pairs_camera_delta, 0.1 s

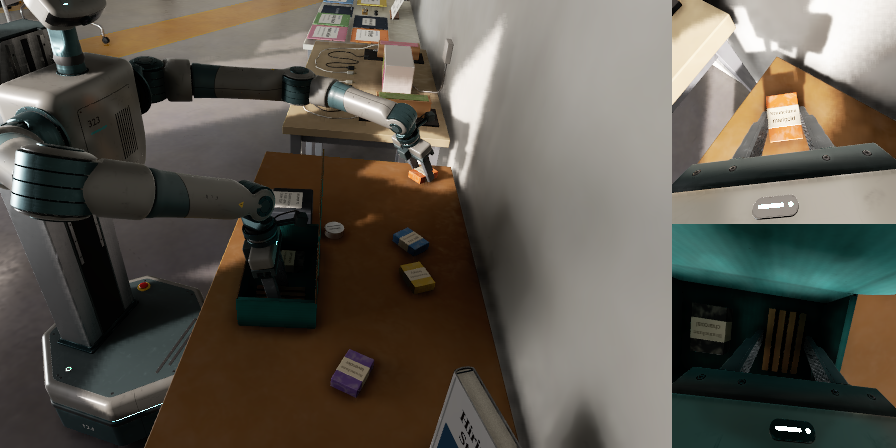R -123 162 1069, 15 80 58, -1 59 -81, 76. L 284 -166 1560, 38 51 77, 60 50 -63, 54. Base. Camera 787, 5 -81 -59

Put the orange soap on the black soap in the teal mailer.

R: position x=+1 y=-10 z=-7 rotation rx=+0.1 ry=+0.0 rz=+0.0 | L: position x=-1 y=-6 z=-6 rotation rx=+0.0 ry=-0.1 rz=+0.0 grip=-8 | base forward=+0 left=+0 turn_left=+0.0
